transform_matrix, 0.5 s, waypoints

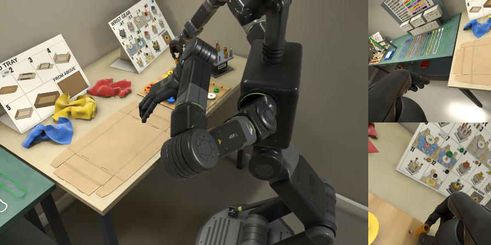R 497 -572 85, 0 0 -100, 91 -41 0, 4, tips 16 33 124, 16 58 126, 6 45 65, -10 42 57, -21 41 52. L 279 239 386, 0 1 -100, -94 -34 0, 96, tips 15 12 123, 21 -106 124, 4 -106 125, -13 -107 122, -28 -104 102. Base. Camera -34 1056 1069, 23 -74 -64, -96 -27 -3
right matrix: 0.413 0.911 0.003 0.497 0.911 -0.413 0.000 -0.572 0.001 0.003 -1.000 0.085; gripper: 0.004; thumb: 0.016 0.033 0.124; index: 0.016 0.058 0.126; middle: 0.006 0.045 0.065; ring: -0.010 0.042 0.057; little: -0.021 0.041 0.052
left matrix: 0.342 -0.940 -0.002 0.279 -0.940 -0.342 0.005 0.239 -0.006 0.000 -1.000 0.386; gripper: 0.096; thumb: 0.015 0.012 0.123; index: 0.021 -0.106 0.124; middle: 0.004 -0.106 0.125; ring: -0.013 -0.107 0.122; little: -0.028 -0.104 0.102
base: 0.000 0.000 0.000

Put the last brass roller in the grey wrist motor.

right matrix: 0.415 0.910 -0.003 0.391 0.910 -0.415 -0.003 -0.587 -0.004 -0.002 -1.000 0.154; gripper: 0.000; thumb: 0.017 0.046 0.120; index: 0.018 0.045 0.121; middle: 0.006 0.045 0.063; ring: -0.011 0.043 0.057; little: -0.021 0.042 0.051
left matrix: 0.342 -0.940 -0.001 0.277 -0.940 -0.342 0.005 0.239 -0.005 -0.001 -1.000 0.387
